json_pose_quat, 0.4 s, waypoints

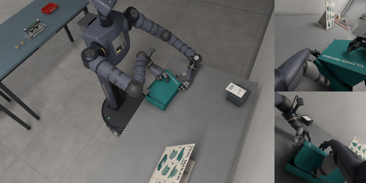R 419 31 142, 25 3 -97, 96 -12 25, 77, tips 14 -1 124, 24 92 125, 6 92 125, -10 40 66, -21 39 60. L 515 102 62, -66 -49 -56, -68 72 17, 94, tips 15 7 124, 23 -103 125, 6 -101 126, -10 -40 66, -22 -39 59. Base. Camera 805 -760 1255, -36 45 -82, 86 51 -10
{"right": {"position": [0.419, 0.031, 0.142], "rotation": [0.074, 0.741, 0.660, 0.103], "gripper": 0.077, "thumb": [0.014, -0.001, 0.124], "index": [0.024, 0.092, 0.125], "middle": [0.006, 0.092, 0.125], "ring": [-0.010, 0.040, 0.066], "little": [-0.021, 0.039, 0.060]}, "left": {"position": [0.515, 0.102, 0.062], "rotation": [0.456, 0.362, -0.807, 0.100], "gripper": 0.094, "thumb": [0.015, 0.007, 0.124], "index": [0.023, -0.103, 0.125], "middle": [0.006, -0.101, 0.126], "ring": [-0.010, -0.040, 0.066], "little": [-0.022, -0.039, 0.059]}, "base": [0.000, 0.000, 0.000]}

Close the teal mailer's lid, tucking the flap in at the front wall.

{"right": {"position": [0.438, 0.028, 0.123], "rotation": [0.037, 0.746, 0.661, 0.070], "gripper": 0.063, "thumb": [0.016, 0.004, 0.125]}, "left": {"rotation": [0.457, 0.361, -0.807, 0.099], "gripper": 0.093, "thumb": [0.015, 0.008, 0.125], "index": [0.024, -0.100, 0.126], "middle": [0.006, -0.101, 0.125], "ring": [-0.010, -0.041, 0.065], "little": [-0.021, -0.039, 0.059]}}
